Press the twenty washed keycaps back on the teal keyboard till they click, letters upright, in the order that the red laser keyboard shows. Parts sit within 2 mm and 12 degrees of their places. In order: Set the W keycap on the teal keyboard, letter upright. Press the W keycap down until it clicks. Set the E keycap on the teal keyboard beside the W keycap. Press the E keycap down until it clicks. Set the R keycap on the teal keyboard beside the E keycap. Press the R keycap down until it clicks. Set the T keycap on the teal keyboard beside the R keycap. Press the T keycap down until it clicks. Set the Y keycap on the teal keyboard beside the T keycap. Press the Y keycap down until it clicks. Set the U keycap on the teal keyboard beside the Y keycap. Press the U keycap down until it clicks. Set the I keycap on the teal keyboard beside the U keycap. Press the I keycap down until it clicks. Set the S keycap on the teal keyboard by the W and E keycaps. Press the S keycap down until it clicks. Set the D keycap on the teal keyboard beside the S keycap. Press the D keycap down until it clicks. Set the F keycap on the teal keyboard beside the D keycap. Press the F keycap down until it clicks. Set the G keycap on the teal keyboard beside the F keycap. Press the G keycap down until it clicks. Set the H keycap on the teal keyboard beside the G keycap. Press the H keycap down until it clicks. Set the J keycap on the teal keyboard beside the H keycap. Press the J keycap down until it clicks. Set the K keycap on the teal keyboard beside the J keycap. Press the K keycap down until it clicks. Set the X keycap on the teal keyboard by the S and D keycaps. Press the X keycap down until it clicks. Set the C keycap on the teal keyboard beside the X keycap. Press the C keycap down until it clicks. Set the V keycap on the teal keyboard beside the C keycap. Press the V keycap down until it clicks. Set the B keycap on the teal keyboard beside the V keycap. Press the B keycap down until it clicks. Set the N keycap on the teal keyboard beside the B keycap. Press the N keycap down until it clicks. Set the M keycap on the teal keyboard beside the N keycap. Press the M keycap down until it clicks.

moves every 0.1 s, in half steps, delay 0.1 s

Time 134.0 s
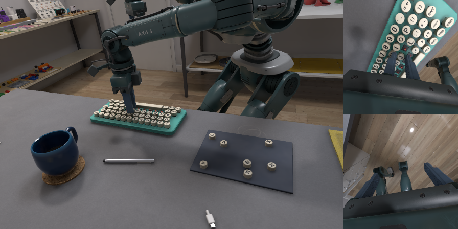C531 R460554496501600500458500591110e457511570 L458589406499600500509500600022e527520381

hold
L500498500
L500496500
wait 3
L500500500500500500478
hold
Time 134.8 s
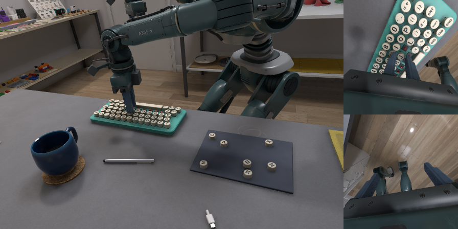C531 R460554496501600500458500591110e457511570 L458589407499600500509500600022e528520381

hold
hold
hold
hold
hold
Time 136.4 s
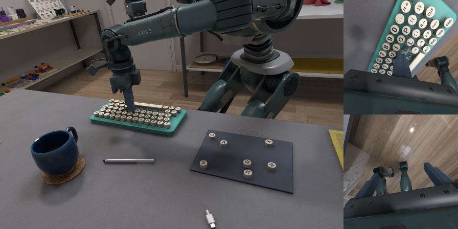C531 R460554496501600500458500591110e457511570 L458589407500600500509500600000e527520381

hold
L506496496500498500523e505490497
L513490487500496500500
L528486473500492500500
L543486459500488500500
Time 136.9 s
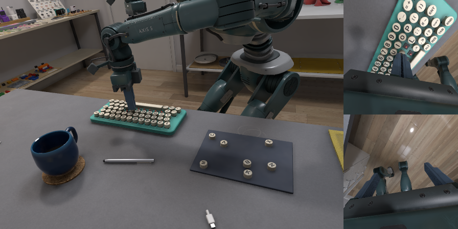C531 R460554496501600500458500591110e457511570 L459587405500600500508500600007e529519380

L559490441500482500500
L572492429500478500500
L585494418500474500500e596494456
L592496412500472500500e601498461
L592498410501472498500e603506468
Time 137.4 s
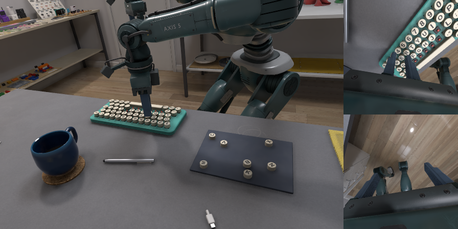C531 R460554496501600500458500591110e457511570 L476585389499600500491500600023e547518370

L592500410501472498500e602510477
L592500410499472497500e602508485
L592500410498474499500
L593502408500474500500
L592504410500472500500
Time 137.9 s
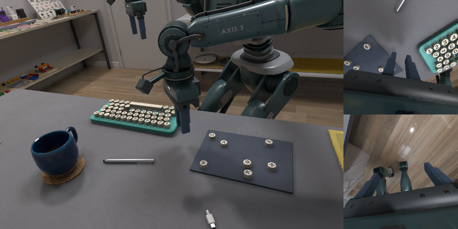C531 R460554496501600500458500591110e457511570 L500584365499600500466500594023e575520364

L587508415498472499500
L580512423499476497500
L568516434501480498500
L556518445500484500500
L541518457498488499500
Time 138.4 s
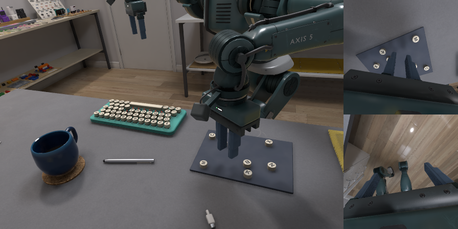C531 R460554496501600500458500591110e457511570 L523587344500600500445500583023e594526365

L529514469498490499500
L518510483
L509506490500496500500
L504504495
hold
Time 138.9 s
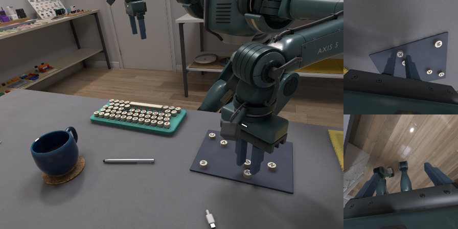C531 R460554496501600500458500591110e457511570 L530590337500600500439500579023e598527366

hold
hold
L499506502
L499514502
L500518500
L500516500
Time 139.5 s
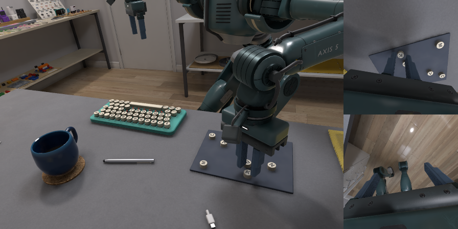C531 R460554496501600500458500591110e457511570 L530592337500600500438500579023e598527366

hold
hold
L500500500
hold
L500500500500500500477
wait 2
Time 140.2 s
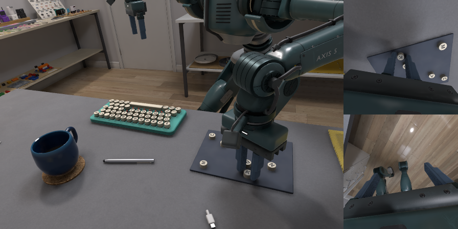C531 R460554496501600500458500591110e457511570 L530594337500600500438500579022e598528366

hold
hold
hold
L500484500
L497470501500502500500
L491462508500510500500
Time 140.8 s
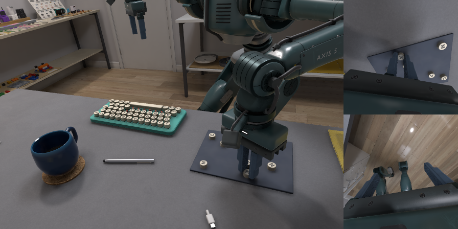C531 R460554496501600500458500591110e457511570 L530593337500600500438500579015e598527366

L482466517500520500500
L467470531500538500500
L451476547500554500500e468484494
L437482559498568499500e454476491
L427488569500578500500e442476490
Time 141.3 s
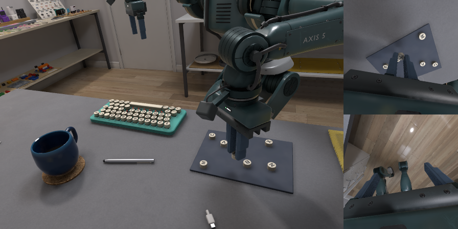C531 R460554496501600500458500591110e457511570 L523584343500600499461500592015e595525366

L421494575500586500500e432482490
L418500578500590500500
L417502580500592500500
L416500578500590500500
L416500578500590500500
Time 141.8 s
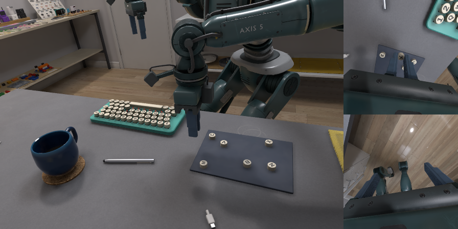C531 R460554496500600500458500591110e457511570 L502583363500600499538501593015e577520364

L416500578502592501500e410486513
L418500578502592501500e410486519
L416500578500592500500e410488525
L416502578500592500500e405496532
L416502576500590500500e410498538
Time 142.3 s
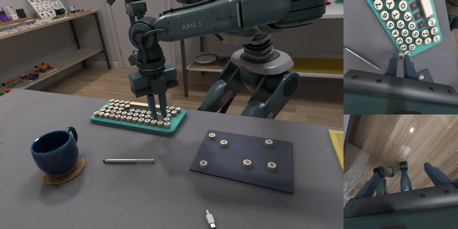C531 R460554496500600500458500591110e457511570 L480583384500600499594500533015e552517368

L421506573500584500500
L427506569501578503500
L439510558501570503500
L449510547500558500500
L461510536500542500500
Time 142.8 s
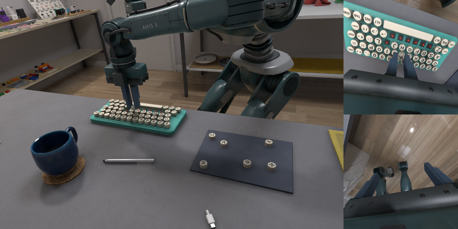C531 R460554496500600500458500591110e457511570 L460584402500600499592500460015e531519379

L472508527500530500500
L483506513499518502500
L491504508499510502500
hold
hold
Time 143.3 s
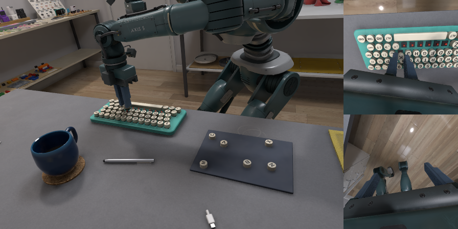C531 R460554496501600500458500591110e457511570 L453586408500600499579500438015e524521384

hold
L498508499501500498500e499494504
L498514499e494502504
L497514501e499504502
L499512502
